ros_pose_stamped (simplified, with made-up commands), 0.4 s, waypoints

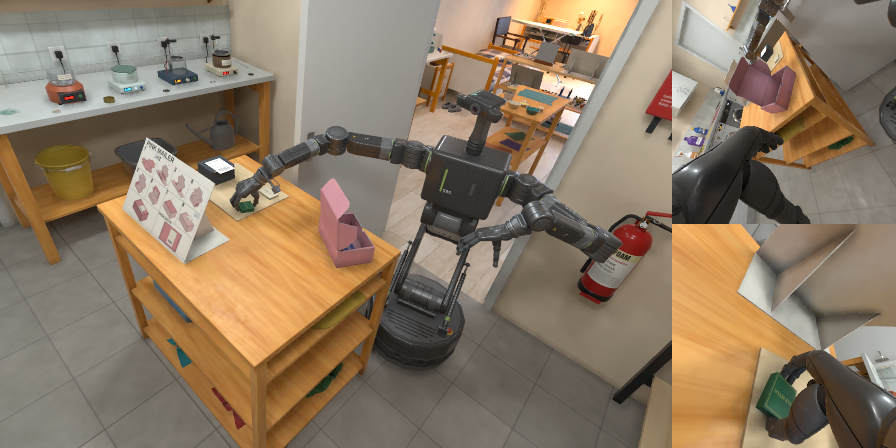R 475 -760 874, -16 -20 -97, 79 -61 0, 54, tips 15 11 124, 23 79 125, 6 80 125, -10 40 66, -21 39 60. L 440 141 1022, 26 -2 -97, -1 100 -2, 96, tips 15 12 123, 21 -105 124, 4 -106 125, -12 -107 122, -28 -103 103. Base. Camera 1514 59 1807, -74 -29 -60, -44 89 11
right_pose: {position: {x: 0.4746, y: -0.7595, z: 0.8741}, orientation: {x: 0.889, y: 0.440, z: -0.117, w: 0.056}}
right_gripper: {position: 0.0536}
right_thumb: {thumb_x: 0.0148, thumb_y: 0.0113, thumb_z: 0.1243}
right_index: {index_x: 0.0235, index_y: 0.0794, index_z: 0.1251}
right_middle: {middle_x: 0.0062, middle_y: 0.0804, middle_z: 0.1255}
right_ring: {ring_x: -0.0097, ring_y: 0.0403, ring_z: 0.0659}
right_little: {little_x: -0.0214, little_y: 0.0394, little_z: 0.0597}
left_pose: {position: {x: 0.4402, y: 0.1411, z: 1.0222}, orientation: {x: -0.005, y: 0.991, z: -0.009, w: 0.130}}
left_gripper: {position: 0.0960}
left_thumb: {thumb_x: 0.0148, thumb_y: 0.0123, thumb_z: 0.1229}
left_index: {index_x: 0.0206, index_y: -0.1055, index_z: 0.1243}
left_middle: {middle_x: 0.0036, middle_y: -0.1058, middle_z: 0.1252}
left_ring: {ring_x: -0.0125, ring_y: -0.1069, ring_z: 0.1218}
left_little: {little_x: -0.0281, little_y: -0.1031, little_z: 0.1030}
base: {forward: 0.0000, left: 0.0000, turn_left: 0.000}

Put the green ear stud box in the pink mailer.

right_pose: {position: {x: 0.4740, y: -0.7597, z: 0.8739}, orientation: {x: 0.886, y: 0.445, z: -0.116, w: 0.057}}
right_gripper: {position: 0.0372}
right_thumb: {thumb_x: 0.0152, thumb_y: 0.0213, thumb_z: 0.1239}
right_index: {index_x: 0.0235, index_y: 0.0749, index_z: 0.1252}
right_middle: {middle_x: 0.0062, middle_y: 0.0754, middle_z: 0.1255}
right_ring: {ring_x: -0.0097, ring_y: 0.0403, ring_z: 0.0649}
right_little: {little_x: -0.0213, little_y: 0.0394, little_z: 0.0588}
left_pose: {position: {x: 0.4403, y: 0.1411, z: 1.0222}, orientation: {x: -0.008, y: 0.992, z: -0.011, w: 0.129}}
left_gripper: {position: 0.0955}
left_thumb: {thumb_x: 0.0148, thumb_y: 0.0127, thumb_z: 0.1225}
left_index: {index_x: 0.0206, index_y: -0.1059, index_z: 0.1241}
left_ring: {ring_x: -0.0124, ring_y: -0.1072, ring_z: 0.1219}
left_little: {little_x: -0.0280, little_y: -0.1040, little_z: 0.1027}
base: {forward: -0.0001, left: -0.0003, turn_left: 0.001}
